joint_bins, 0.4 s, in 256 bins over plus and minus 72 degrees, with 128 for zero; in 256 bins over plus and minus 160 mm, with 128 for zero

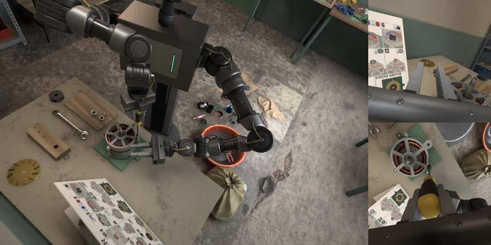R joints 126 -2 -97 103 -72 33 151, 409 33 294, 0 1 -100, -74 67 0, 29. L joints 72 47 -110 120 27 -3 -117, 510 57 196, 43 -90 1, -90 -43 0, 24. Torso joints 725. Base. Camera 858 215 973, -58 -1 -81, -27 95 18

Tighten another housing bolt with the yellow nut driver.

134 128 121 129 137 132 97 0 128 128 128 128 128 128 128 56 128 128 128 128
